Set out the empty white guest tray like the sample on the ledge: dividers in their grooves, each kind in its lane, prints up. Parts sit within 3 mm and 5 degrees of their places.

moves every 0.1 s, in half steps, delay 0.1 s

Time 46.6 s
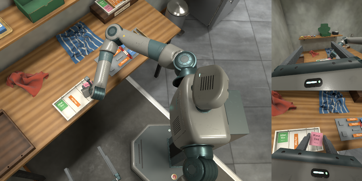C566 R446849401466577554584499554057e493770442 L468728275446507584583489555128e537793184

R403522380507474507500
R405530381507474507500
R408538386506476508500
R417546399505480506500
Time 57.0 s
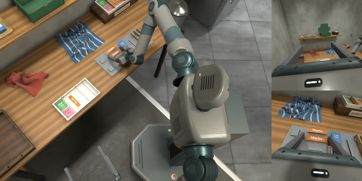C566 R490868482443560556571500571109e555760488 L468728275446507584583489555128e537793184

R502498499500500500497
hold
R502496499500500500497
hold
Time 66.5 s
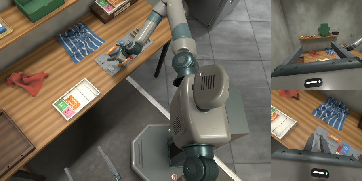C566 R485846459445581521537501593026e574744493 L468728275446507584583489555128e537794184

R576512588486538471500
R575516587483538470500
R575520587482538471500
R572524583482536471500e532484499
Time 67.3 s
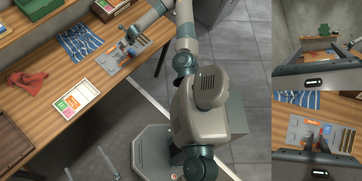C566 R506854484478596520568501573026e585737493 L468728275446507584583489555128e537794184

R518526519
R510512507498504497500
hold
hold
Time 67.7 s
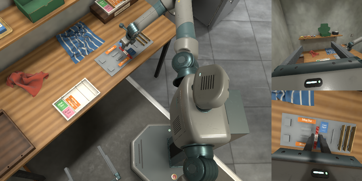C566 R508857487481597518571501570026e584738493 L468728275446508584583489555128e537794184

hold
R502498499
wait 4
R500518500
R497538502
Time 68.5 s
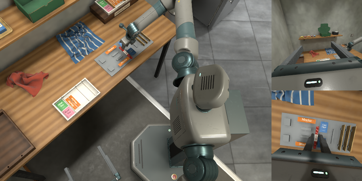C566 R508857487482597518571500570026e584738493 L468728275446507584583489555128e537794184

R496554505
R496556505
R498550504
R500542503
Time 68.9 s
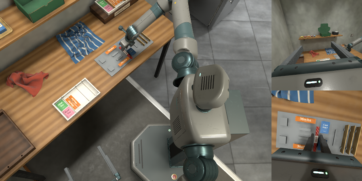C566 R507865487482597518571500570026e579741493 L468728275446508584583489555128e537794184

R501534502
R501528502
R500520500
hold
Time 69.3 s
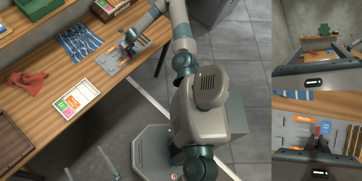C566 R507871488482597518571500570026e576744493 L468728275446507584583489555128e537794184

hold
R502498499500500500497
hold
R503496498500500500497
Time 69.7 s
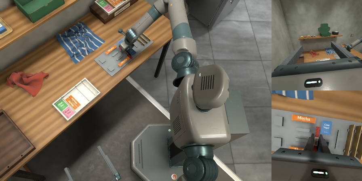C566 R507872488482597518571500571023e575745493 L468728275446508584583489555128e537794184

hold
R502498499500500500497
hold
R502498499500500500497
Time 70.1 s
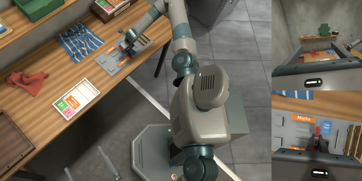C566 R507872488482597518571500570018e575745493 L468728275446507584583489555128e537794184

hold
R502498499500500500497
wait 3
R499474496500504500500
R496450491500510500500
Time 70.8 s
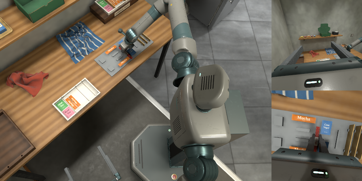C566 R507872488482597518571500570016e575745493 L468728275446507584583489555128e537794184

R489434481500522500500
R483434470500534500500
R478442462500544500500
R475452459502548499500
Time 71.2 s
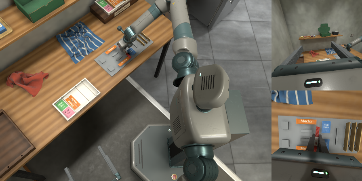C566 R505863485484597520579500561016e577743493 L468728275446507584583489555128e537794184

R474462457502550499500
R474470457500550500500
R476474456500552500500
R474476454500552500500
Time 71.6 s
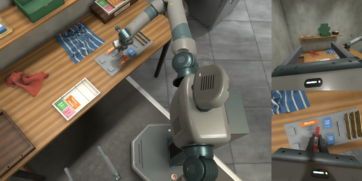C566 R500857478491597524594500534016e570746492 L468728275446508584583489555128e537794184

R474480454500552500500
R474482454500552500500
R476484456502552499500e437524488
R474484454502550499500e436522487
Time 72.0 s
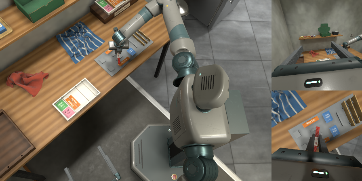C566 R496855471498597525600500509016e564749492 L468728275446507584583489555128e537794184

R473486455502550499500e435520485
R474488454500550500500e436522482
R474488454500552500500e438518483
R473490453500552500500
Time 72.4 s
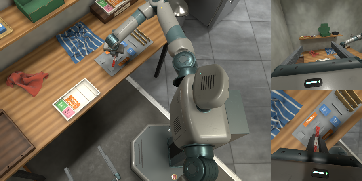C566 R491853464505597525598500482016e555752489 L468728275446507584583489555128e537793184

R475492452500552500500
R475492452500550500500
R473492453500550500500
R472492451500550500500
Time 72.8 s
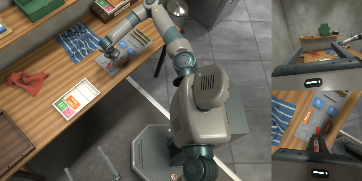C566 R487851456513597522588500452016e544756486 L468728275446507584583489555128e537793184

R475494452500552500500
R475496452500552500500
R475496452500552500500
R474498450500550500500
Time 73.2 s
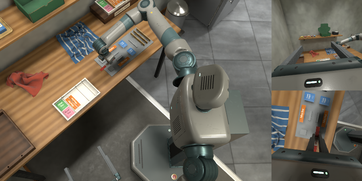C566 R483851450518597518573500432016e538758483 L468728275446507584583489555128e537793184

R472498451502550499500
R471500449500550500500
R471500449500552500500
R472500451500552500500
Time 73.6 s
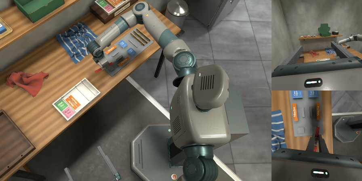C566 R477851441523597512548500412016e530761478 L468728275446507584583489555128e537793184

R471500449500552500500
R471502449500552500500
R471504449500550500500e461510474
R471504449501550502500
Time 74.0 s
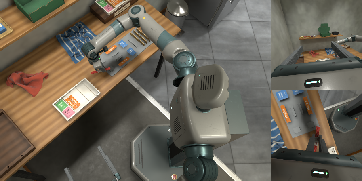C566 R473852434526596506525500403016e525764476 L468728275446507584583489555128e537793184

R469504451501550502500
R471506449500552500500
R471508449498552501500
R469508451498552501500
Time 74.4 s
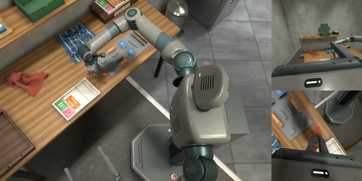C566 R468853426526596499497500400016e520765472 L468728275446507584583489555128e537793184

R468510449500552500500
R467512450500552500500
R468514449500550500500
R467516450500550500500
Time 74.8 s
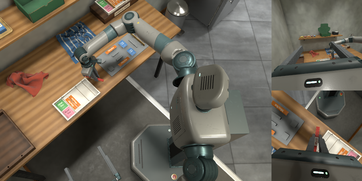C566 R462855417525596491466500406016e516769467 L468728275446507584583489555128e537793184

R468520452500550500500
R468526452500550503500
R471530457500546503500
R475534462500540503500
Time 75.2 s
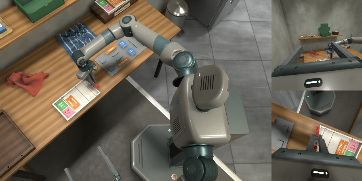C566 R457858411522596485444500417016e513772464 L468728275446507584583489555128e537793184

R482538471500532500500e480520475
R485538479500522500500
R493528487500514500500
hold
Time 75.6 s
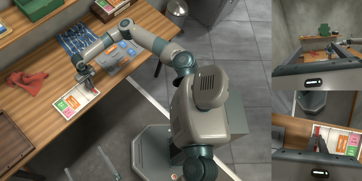C566 R454865406519596482431500428016e511775461 L468728275446507584583489555128e537793184

hold
R502500499
hold
hold
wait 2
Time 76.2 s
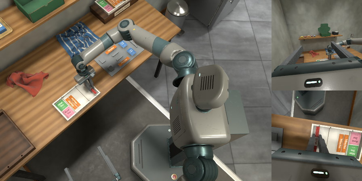C566 R454866406518597482430500429016e511776461 L468728275446507584583489555128e537793184

hold
R502512499
R500526497500498500500
R500536497
R500536500
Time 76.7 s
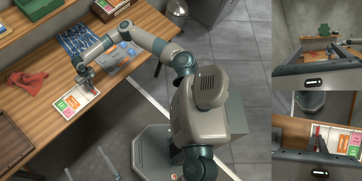C566 R454868405519597482430500429016e511777460 L468728275446507584583489555128e537793184

R501524502
R501512502500500500504
hold
hold
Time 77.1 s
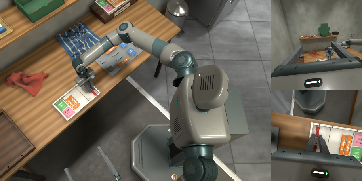C566 R453872405519596482430500428020e510779459 L468728275446507584583489555128e537793184

hold
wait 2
R495482496
R483468493
R458470483
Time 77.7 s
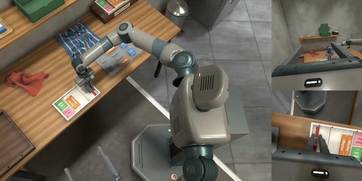C566 R452871405519596482430500428020e510778458 L468728275446507584583489555128e537793184

R442486478501502502500
R449510480
R467526489
R488524497
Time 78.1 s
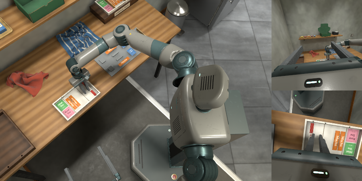C566 R445870402519597482430500429020e505779453 L468728275446507584583489555128e537793184

R498514501
R507504507
R514500512
R518498519
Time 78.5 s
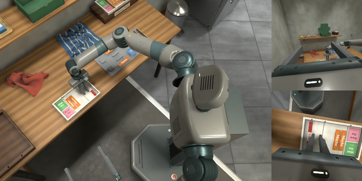C566 R445872403518597482430500429020e505780452 L468728275446507584583489555128e537793184

R518498519
R515498514
hold
hold
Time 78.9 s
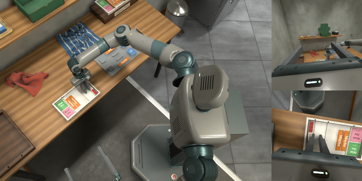C566 R447873405518597482430500429020e507780454 L468728275446507584583489555128e537793184

hold
R503498500
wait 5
R503478500
R504458502500498500500
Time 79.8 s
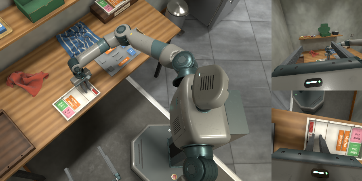C566 R447872405518597482430500429020e507780454 L468728275446507584583489555128e537793184

R510438510497490500500e500466517
R521430519496478498500
R535436531495466494500
R544444540494458492500
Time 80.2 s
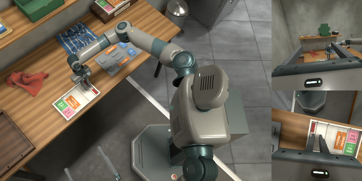C566 R449862408521596482437499423020e508774458 L468728275446507584583489555128e538793184

R547458545495452489500
R548464547495450489535
R547472545496450491500
R548476547496450491500
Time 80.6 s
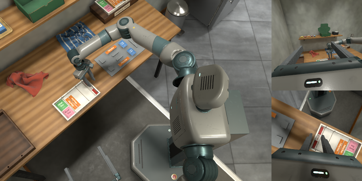C566 R455857414529595486456500410054e510772461 L468728275446507584583489555128e538793184

R548478547497450490500
R548480547497450490500
R547482545497450490500
R547484548499450488500
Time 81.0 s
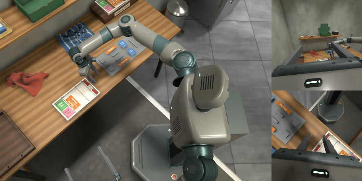C566 R464854422537593494485500401055e512769464 L468728275446507584583489555128e538793184

R547486548499450488500
R546486546502450489500
R546488546502450489500e503486508
R546488546502450489500
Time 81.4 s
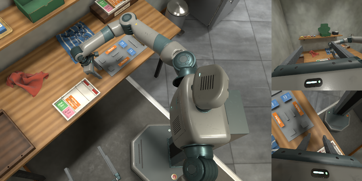C566 R470852429542591504509500400055e513768466 L468728275446507584583489555128e538793184

R544490547503450490500
R544490547503450490500
R543492546505450489500
R546492546505450489500
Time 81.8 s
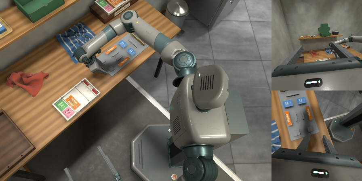C566 R476850436544588517536500407055e515766468 L468728275446507584583489555128e537793184

R544492544506450491500
R544492544506450491500
R543494546507450493500
R543496546507450493500
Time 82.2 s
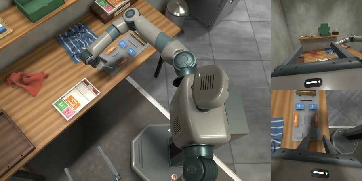C566 R483850443542585531560500420055e518764471 L468728275446507584583489555128e537793184

R543496546507450493500
R544496544509450491500
R543496543510450493500
R543498543510450493500e531486522
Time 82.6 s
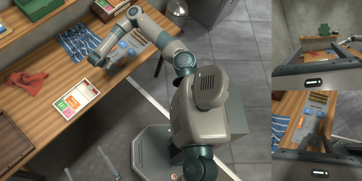C566 R489849450535582546580500440055e523763474 L468728275446507584583489555128e537793184

R543498543509450496500
R542498541509450496500
R542498541509450496500
R542500541509450496500
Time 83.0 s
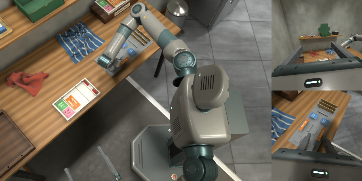C566 R496849457522579558593500464055e529761478 L468728275446507584583489555128e537793184

R542502541510450497500
R542502541510450497500
R542502541510450500500
R544502540510450500500
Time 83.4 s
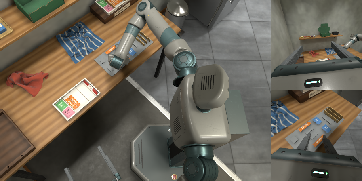C566 R502850464506575566600500491055e537760482 L468728275446507584583489555128e537793184

R544504540510450500500
R544504540510450500500
R544506540511450502500
R544508540510450503500
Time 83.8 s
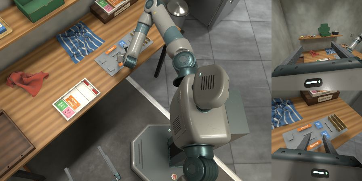C566 R509851471487571569598500518055e549758487 L468728275446507584583489555128e537793184

R542510538511450505500
R542510538509450506500
R542514538509450506500
R543516536509450506500
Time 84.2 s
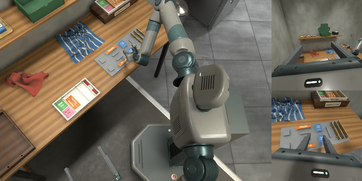C566 R515853477467567567590500544055e563754491 L468728275446507584583489555128e537793184

R541520532508454504500
R535524529506460505500
R528528522505468504500
R521528515502476503500
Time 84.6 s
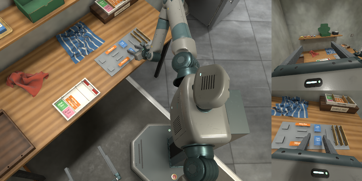C566 R521856482450563560576500564055e574749492 L468728275446507584583489555128e537794184

R513520508
hold
hold
hold
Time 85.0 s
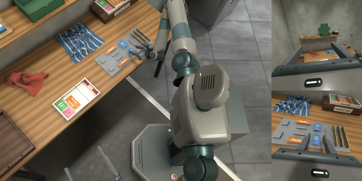C566 R523860484444562556571500570055e575748493 L468728275446507584583489555128e537794184

hold
R497514507
R492530513502498499500
R489540515
R489538513
